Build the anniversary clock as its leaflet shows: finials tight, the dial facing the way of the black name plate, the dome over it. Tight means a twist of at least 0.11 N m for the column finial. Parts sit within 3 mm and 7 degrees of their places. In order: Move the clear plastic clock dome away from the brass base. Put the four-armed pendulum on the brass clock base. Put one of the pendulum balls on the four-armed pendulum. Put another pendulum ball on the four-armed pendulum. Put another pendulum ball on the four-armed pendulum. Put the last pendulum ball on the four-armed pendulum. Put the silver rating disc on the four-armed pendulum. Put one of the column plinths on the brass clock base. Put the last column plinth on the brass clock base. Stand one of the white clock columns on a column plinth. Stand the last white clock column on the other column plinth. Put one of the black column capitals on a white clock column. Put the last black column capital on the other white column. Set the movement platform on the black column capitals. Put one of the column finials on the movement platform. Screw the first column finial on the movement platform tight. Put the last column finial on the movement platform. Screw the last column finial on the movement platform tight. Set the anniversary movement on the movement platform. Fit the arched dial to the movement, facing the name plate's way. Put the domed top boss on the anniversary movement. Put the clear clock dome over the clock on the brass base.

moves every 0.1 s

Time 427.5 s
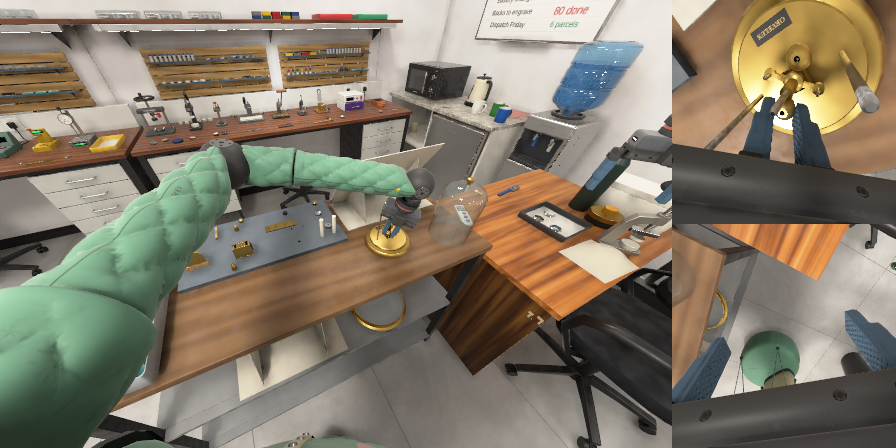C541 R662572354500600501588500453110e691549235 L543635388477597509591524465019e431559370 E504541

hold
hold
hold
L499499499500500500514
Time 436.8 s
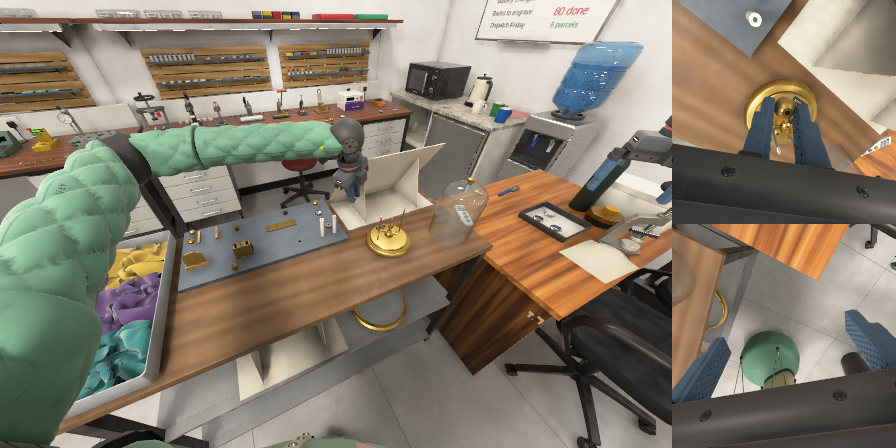C541 R663572354500600501588500453110e692549235 L517603398514597519560476577019e385551360 E504541

L553489490500489499500
L554491489500489499500e559495518
L554498489501488500500e562496516
L550507490501488500500e559504513
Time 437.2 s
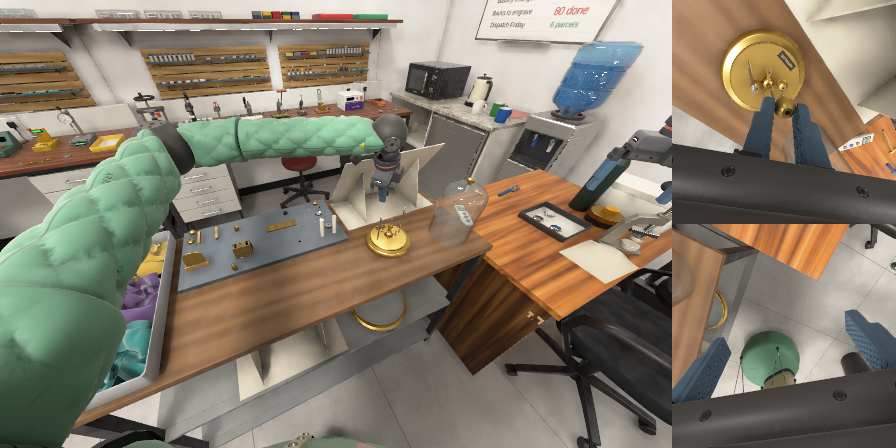C541 R662572354500600501588500453110e692549235 L537601395512597521548476585019e407548367 E504541

Re499499507 L538525491500490500500e547515509
L524540494500492499500
L509552498500495499500
L502547500
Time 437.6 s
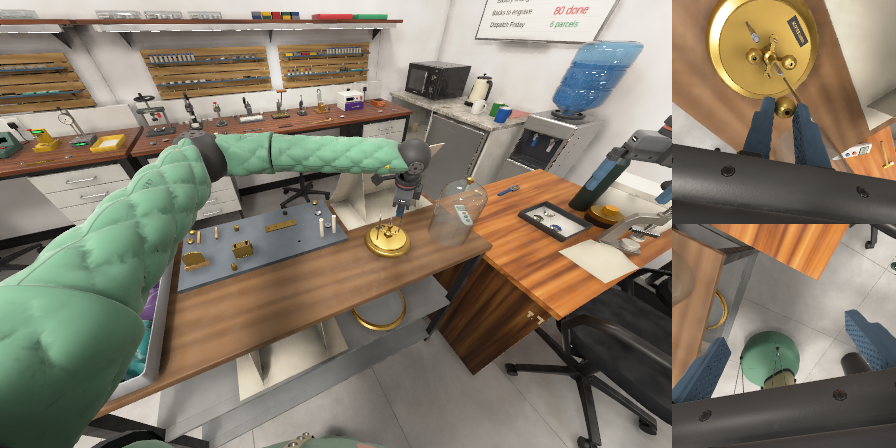C541 R662572354500600501588500453110e691549235 L551614392509597522536476590019e419556369 E504541

L498538499
L499524498
L499511498
hold
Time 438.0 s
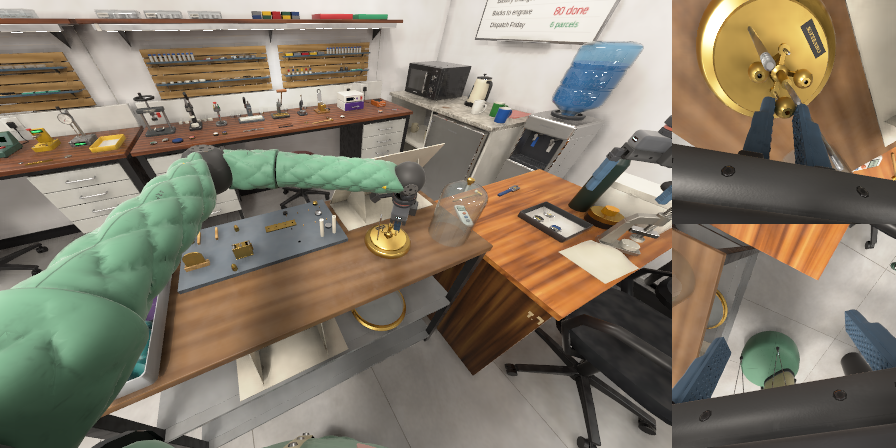C542 R662572354500600501588500453110e692549234 L551629392509597522535476591019e420563369 E504541

hold
hold
hold
hold
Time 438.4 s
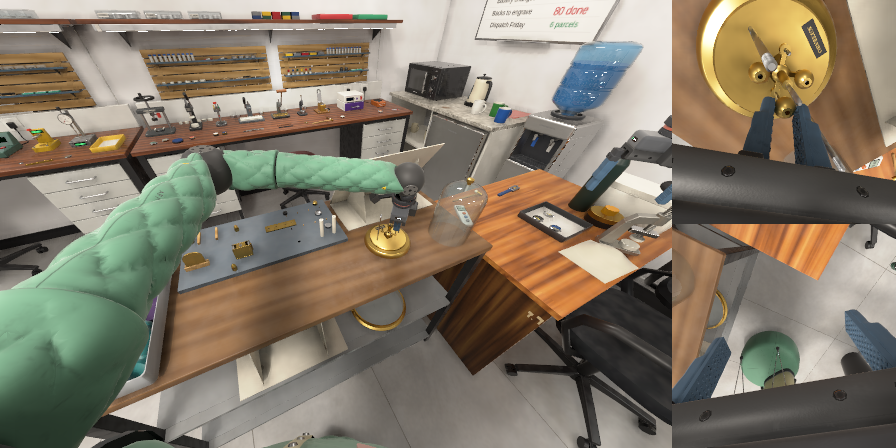C541 R662572354500600501588500453110e692549235 L551629392509597523535476591019e420563369 E504541

hold
L499497499
hold
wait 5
L500501499
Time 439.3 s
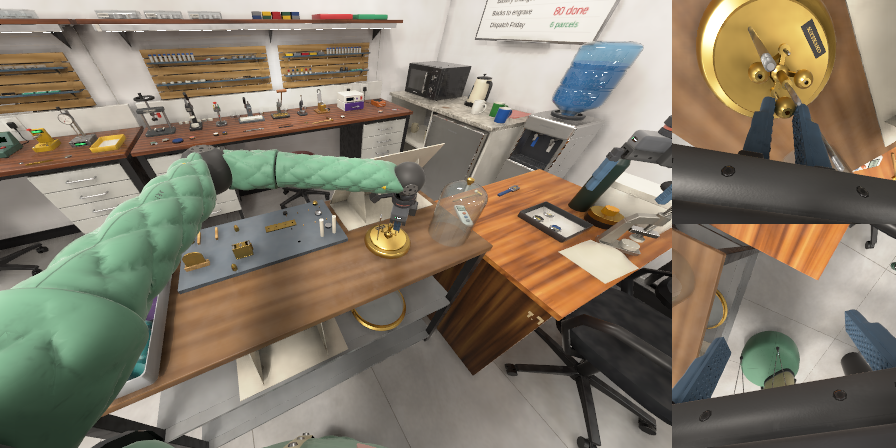C541 R662572354500600501588500453110e692549235 L551628392509597523535476591019e420563369 E504541

L501503498
L501503498
L500503499
L500503499
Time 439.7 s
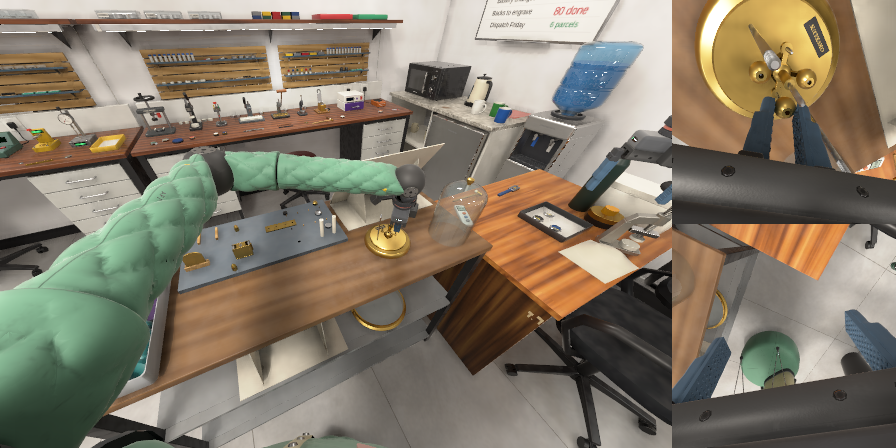C541 R662572354500600501588500453110e691549235 L552630392509597522535476591019e421564369 E504541

L499503499
L499503499
L499504499
L499506498
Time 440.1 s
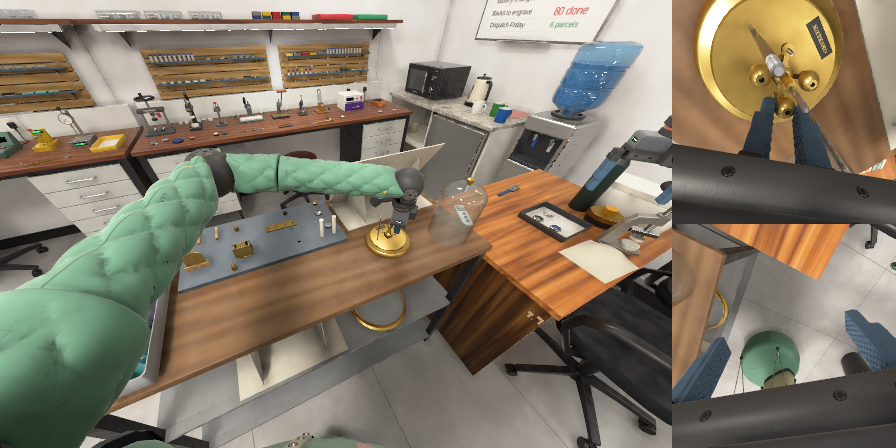C541 R662572354500600501588500453110e692549235 L552632392509597523535476590019e421565369 E504541

L499507499
L499506499
L499503499
L498501498
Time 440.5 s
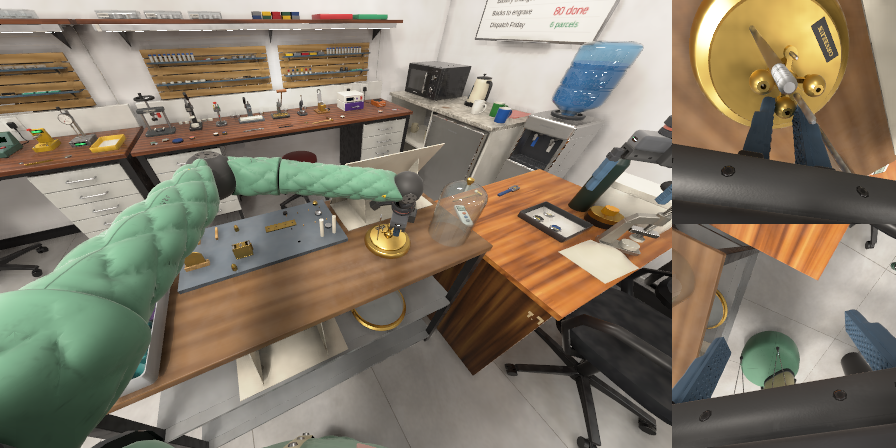C541 R662572354500600501588500453110e691549235 L552635392509597522535476591019e421566368 E504541

hold
L499499499
hold
L499499499500500500515
